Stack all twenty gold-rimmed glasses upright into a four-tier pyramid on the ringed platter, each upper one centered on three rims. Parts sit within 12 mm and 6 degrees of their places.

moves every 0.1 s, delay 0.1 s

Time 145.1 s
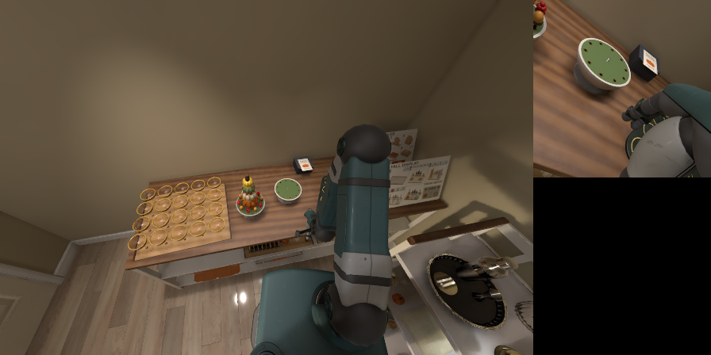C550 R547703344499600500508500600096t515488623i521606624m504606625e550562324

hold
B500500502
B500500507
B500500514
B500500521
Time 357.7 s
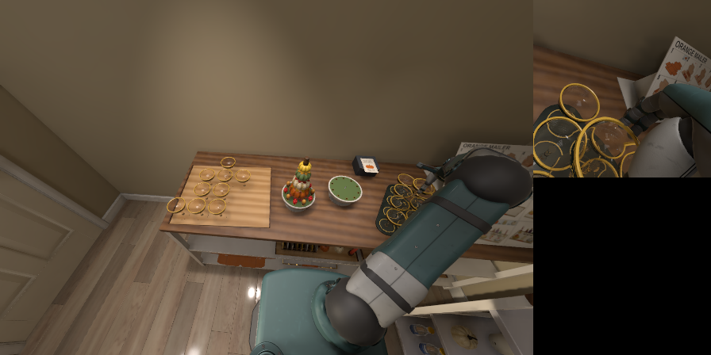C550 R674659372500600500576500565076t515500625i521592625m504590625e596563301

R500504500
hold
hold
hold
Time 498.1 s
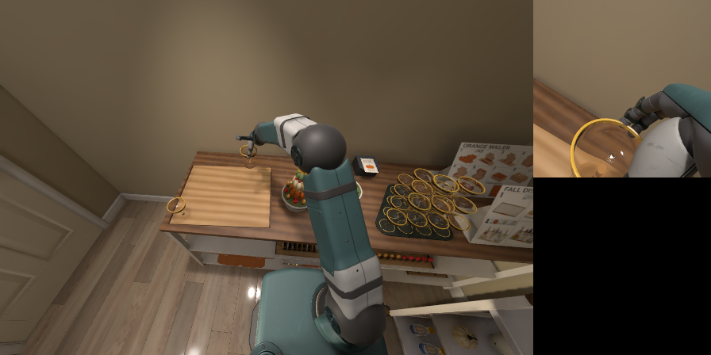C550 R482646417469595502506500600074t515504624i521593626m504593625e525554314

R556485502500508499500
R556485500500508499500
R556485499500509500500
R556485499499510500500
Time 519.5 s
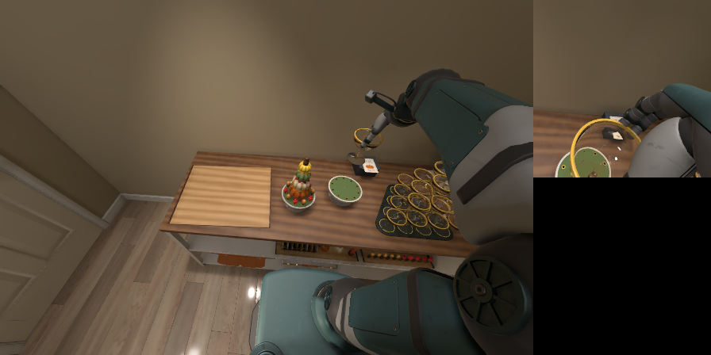C550 R585586366482597516567500574074t515501625i521591625m504589625e543530252

R561497498500513499500
R562496498500512499500
R561496498500512499500
R561496497500511499500
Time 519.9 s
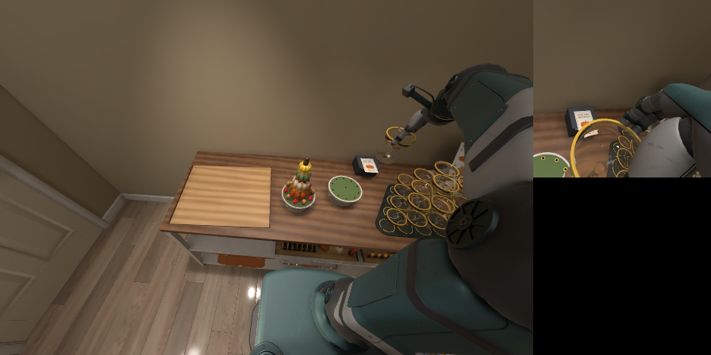C550 R610584365485597519579501561074t515501625i521591625m504589625e548530262

R561496497500510499500
R561497498500510499500
R560497498500510500500
R560497498501509499500
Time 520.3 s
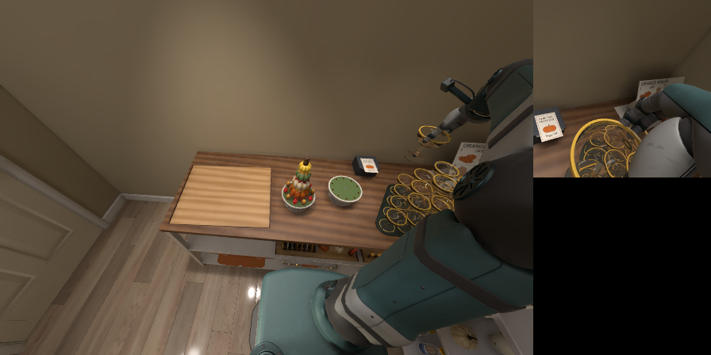C550 R638582365488597521588501548074t515501625i521591625m504589625e558532272

R560497497501508499500
R560497497500508499500
R560500498500507499500
R559504498500507499500
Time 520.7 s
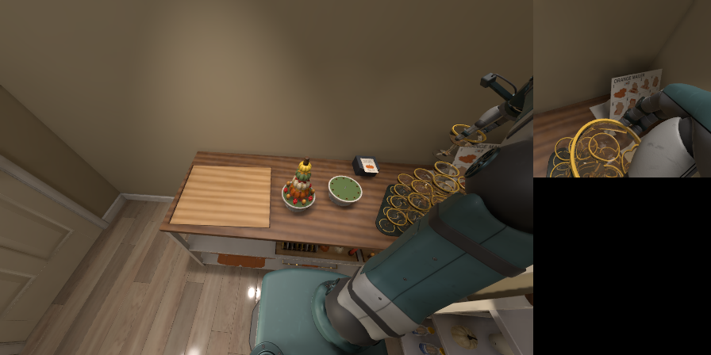C550 R660582365490597522592500539074t515501625i521591625m504589625e572538281

R555513497500506500500
R550524498500506499500
R540536498501504499500
R529544498501503499500
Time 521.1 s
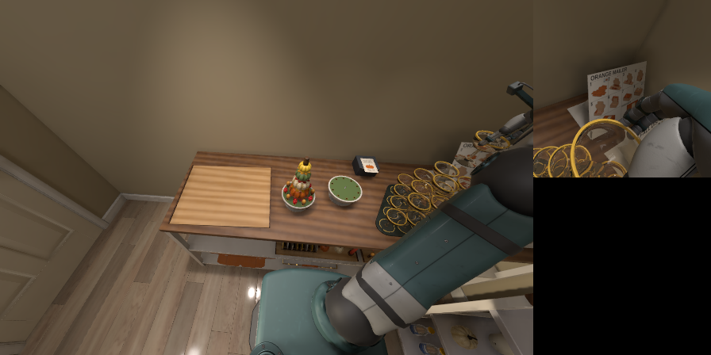C550 R680591364492597523595501531074t515501625i521591625m504589625e586547288

R515540499
R506530499
R501516499500500500500
hold
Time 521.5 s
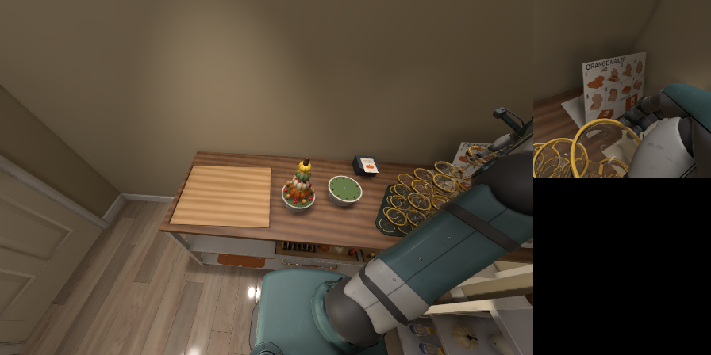C550 R685605364493597523595500530074t515501625i521591625m504589625e590550289

hold
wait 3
R500499499
hold
hold
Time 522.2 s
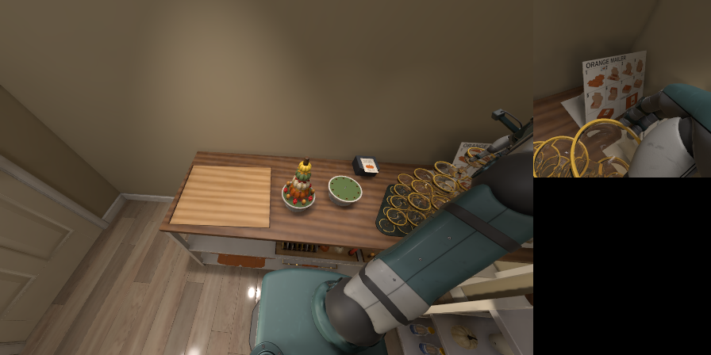C550 R685605364493597523595500530074t515501625i521591625m504589625e590550289

hold
R501506499
R502511499
R501513499
R500512500
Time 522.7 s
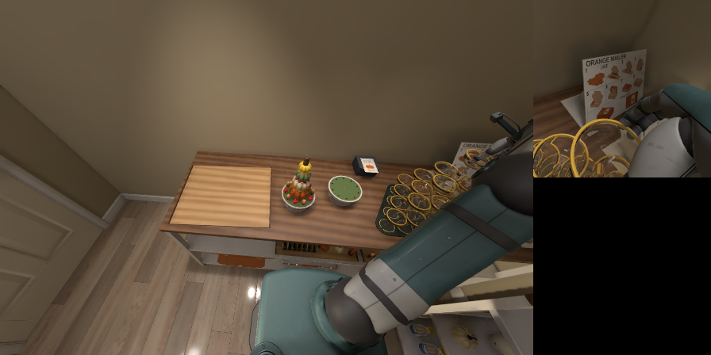C550 R685608364493597523595500530074t515501625i521591625m504589625e590550289

R500507500
hold
R500500499500500500500
hold
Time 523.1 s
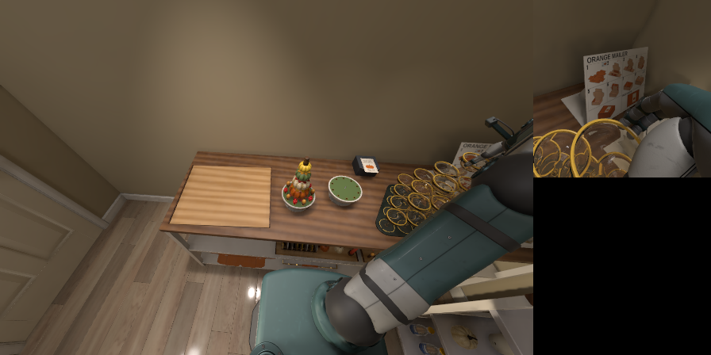C550 R685610364493597523595500530074t515501625i521591625m504589625e590550289

Rt500514500i500491500m500495499
Rt500505500i500497500m500498500
Rt500499500i500501500m500501500
Rt500497500i500503500m500504500
Rt500495500i500505500m500505500
Rt500489499i499512500m500514500
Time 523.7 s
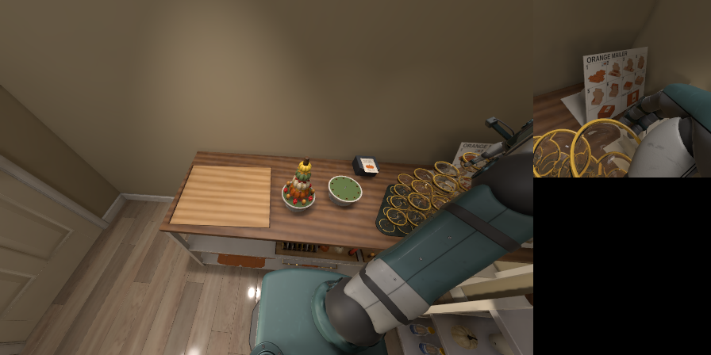C550 R685610363493597523595500530081t515498624i522594625m504593625e590550289

Rt500492500i499510500m500511500
hold
hold
hold
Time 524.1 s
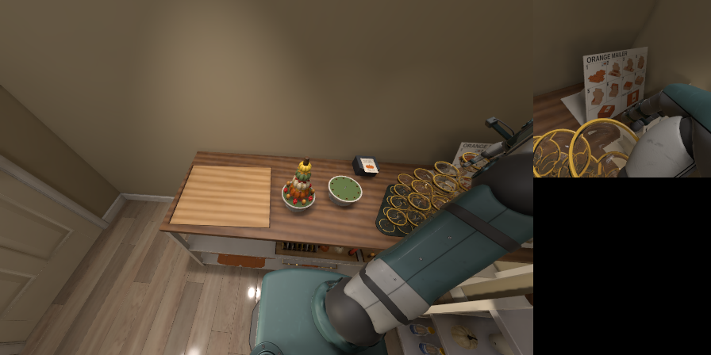C550 R685610363493597523595500530096t515490624i521602625m504603625e590550289

hold
hold
R500488501t500498500i500504499m500503500
R499475500
R496463497
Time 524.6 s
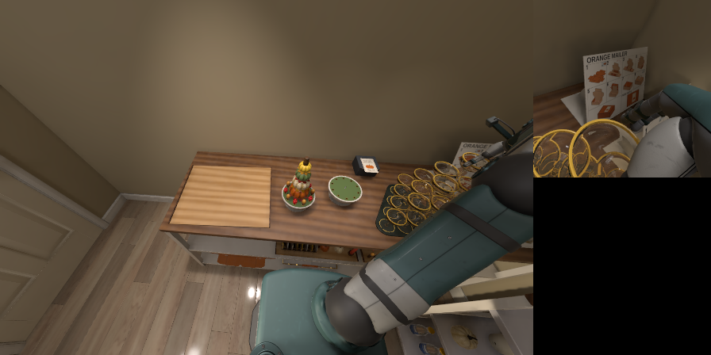C550 R685605364493597523595500530096t515488623i521604625m504605625e590550289

R492458494
R481464486
R470474478
R462486472500501500500
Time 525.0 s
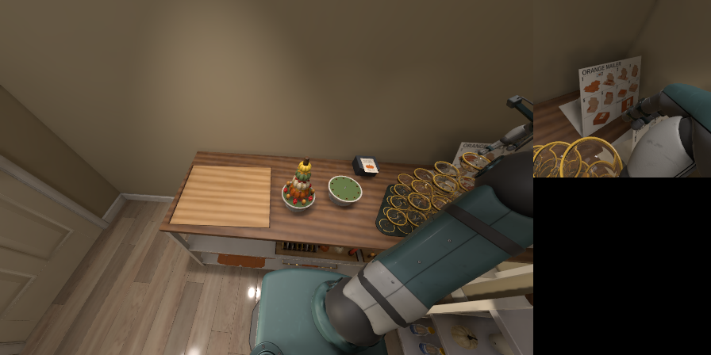C550 R679592359493597523596500530096t515488623i521606624m504606625e581542283

R460495471
R461499471
R463500473
R470500478
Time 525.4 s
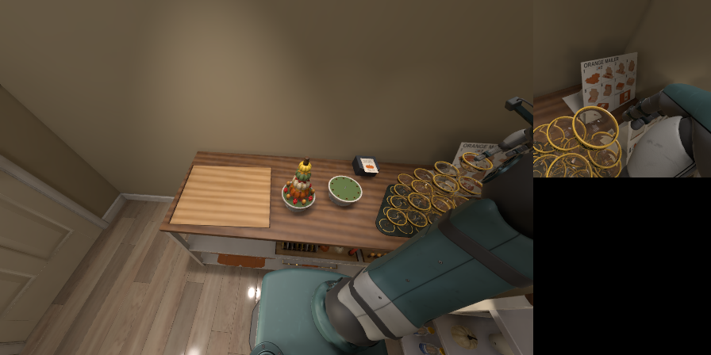C550 R663589347494597524596499529096t515488623i521606624m504606625e565533271

R480500485
R491501493
hold
R500500500
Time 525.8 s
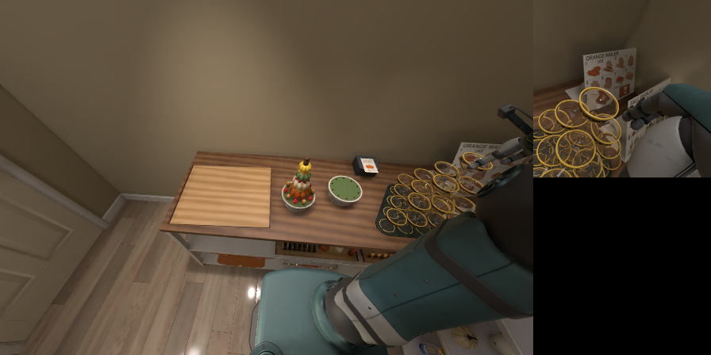C550 R655589341494597523596499529096t515488623i521606624m504606625e559531267

hold
hold
hold
hold
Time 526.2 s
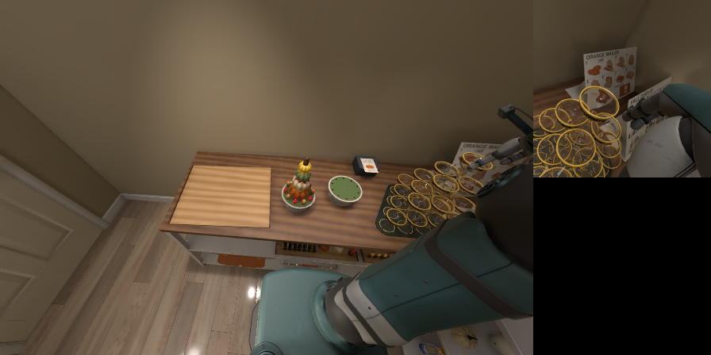C550 R655589341493597523596500529096t515488623i521606624m504606625e559531267

hold
hold
hold
hold
